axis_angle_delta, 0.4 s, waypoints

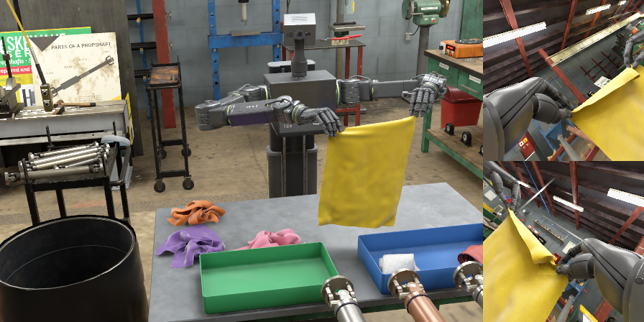R 650 -21 1204, 63 44 -64, 52 36 77, 0, tips 16 43 104, 17 54 106, 3 39 106, -11 41 102, -23 42 92. L 649 223 1244, 63 -44 -64, -52 37 -77, 0, tips 13 -34 105, 21 -40 105, 3 -40 106, -10 -38 103, -24 -40 92. Base. Camera 2143 -459 1735, -92 9 -37, 12 99 -4

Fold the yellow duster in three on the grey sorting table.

right position: -3.0 0.4 -4.5; rotation: -0.58 0.81 -0.01 5.3; thumb: -0.1 1.3 -0.6; index: 0.0 -0.8 -0.2; middle: 0.1 -0.5 -0.3; little: 0.0 0.1 0.0
left position: -3.0 0.3 -4.5; rotation: 0.52 0.85 -0.02 5.3; gripper: 0.0; thumb: 0.2 -1.8 -0.7; index: -0.5 0.9 -0.4; middle: 0.0 0.6 -0.3; ring: 0.0 -0.1 0.0; little: 0.0 -0.1 0.0
base: 0.0 0.0 0.0
